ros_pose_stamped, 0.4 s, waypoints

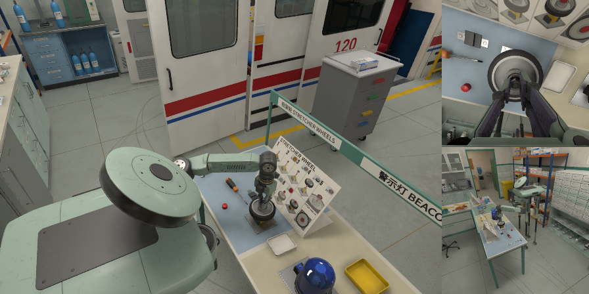R 610 168 136, 0 0 -100, 28 -96 0, 17. Base. Camera 90 -476 1102, 34 71 -62, 90 -44 -1
pose: {position: {x: 0.6103, y: 0.1685, z: 0.1357}, orientation: {x: -0.990, y: -0.143, z: 0.000, w: 0.000}}
gripper: {position: 0.0166}
base: {forward: 0.0000, left: 0.0000, turn_left: 0.000}

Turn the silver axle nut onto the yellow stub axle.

pose: {position: {x: 0.6103, y: 0.1685, z: 0.1357}, orientation: {x: -0.954, y: 0.299, z: 0.000, w: 0.000}}
gripper: {position: 0.0118}
base: {forward: 0.0000, left: 0.0001, turn_left: 0.000}
